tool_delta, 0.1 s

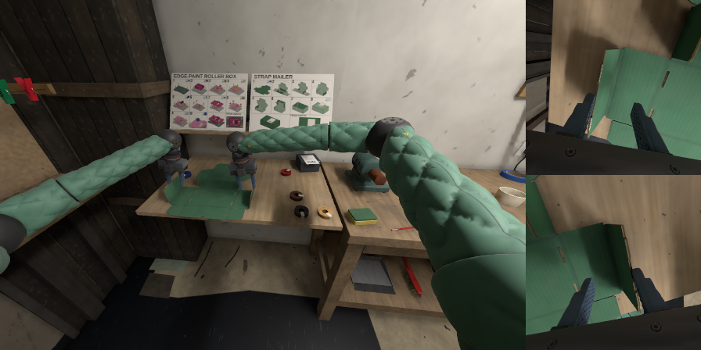R -70 460 657, 15 99 -2, 98 -15 -10, 51. L -411 460 690, -15 99 1, 98 15 -9, 49. Base. Head -8 31. Camera 541, 0 52 85, 100 0 0

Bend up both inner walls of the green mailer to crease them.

R500499502501500500499 L501502502499500500499 B500500500 E501500
